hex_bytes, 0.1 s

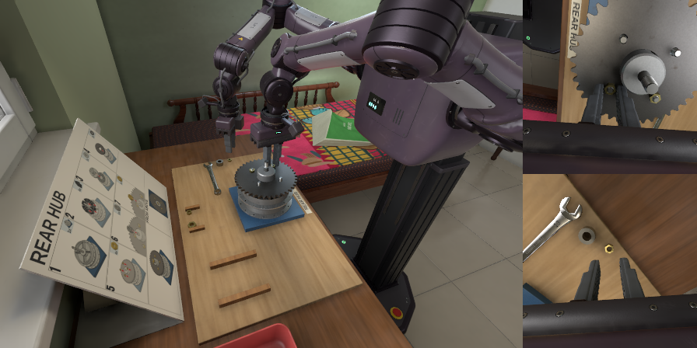R -93 479 766, 0 100 0, 24 0 97, 24. L 38 422 596, 0 100 0, -89 0 -46, 16. Base. Camera 552, 1 61 79, 100 -2 0

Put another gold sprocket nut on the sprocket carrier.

800800800800800800C788067F3802801806A70F19800800800
